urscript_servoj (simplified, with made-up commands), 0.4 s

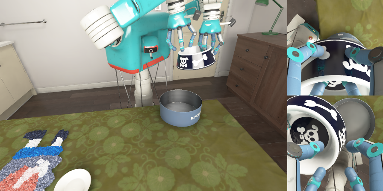R joints 87 61 -47 118 -77 100 50, 398 -176 1080, 16 14 -98, -86 -47 -21, 47, tips 0 -30 123, 30 0 123, 0 30 123, -30 0 123. L joints 111 14 -75 63 -77 92 70, 468 -73 1041, 7 -2 -100, 100 -5 7, 26, tips 0 28 122, 30 0 123, 0 -11 123, -11 0 122. Torso joints 393. Camera 693 -745 1235, -58 63 -52, 76 65 -7
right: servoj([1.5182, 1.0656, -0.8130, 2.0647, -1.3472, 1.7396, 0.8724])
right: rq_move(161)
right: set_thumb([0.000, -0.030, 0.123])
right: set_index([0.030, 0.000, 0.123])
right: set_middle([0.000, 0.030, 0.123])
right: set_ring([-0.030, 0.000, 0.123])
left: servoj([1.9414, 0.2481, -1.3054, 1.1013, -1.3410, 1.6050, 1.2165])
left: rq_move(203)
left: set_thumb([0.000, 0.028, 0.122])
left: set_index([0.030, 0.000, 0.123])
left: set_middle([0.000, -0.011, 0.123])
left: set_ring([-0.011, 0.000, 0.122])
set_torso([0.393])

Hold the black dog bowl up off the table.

right: servoj([1.5302, 1.0725, -0.8158, 2.0596, -1.3335, 1.7400, 0.8692])
right: rq_move(158)
right: set_thumb([0.000, -0.031, 0.124])
right: set_index([0.032, 0.000, 0.124])
right: set_middle([0.000, 0.031, 0.124])
right: set_ring([-0.031, 0.000, 0.123])
left: servoj([1.9393, 0.2491, -1.3039, 1.1006, -1.3390, 1.6045, 1.2153])
left: rq_move(233)
left: set_thumb([0.000, 0.002, 0.110])
left: set_index([-0.009, 0.000, 0.100])
left: set_middle([0.000, 0.021, 0.096])
left: set_ring([0.021, 0.000, 0.095])
